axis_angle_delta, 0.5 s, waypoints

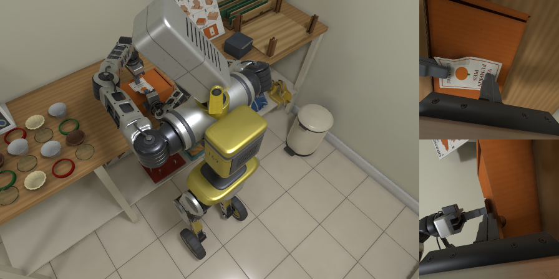R 469 11 88, 96 -20 -21, -20 4 -98, 0. L 559 5 88, 3 0 -100, 100 -3 3, 0. Base. Camera -356 372 1007, 40 -37 -84, -66 -75 2

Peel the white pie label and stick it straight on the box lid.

right position: -0.5 0.1 0.9; rotation: -0.84 0.11 0.53 0.4; gripper: 1.3
left position: 0.0 0.1 -1.3; rotation: -0.06 0.98 -0.19 0.4
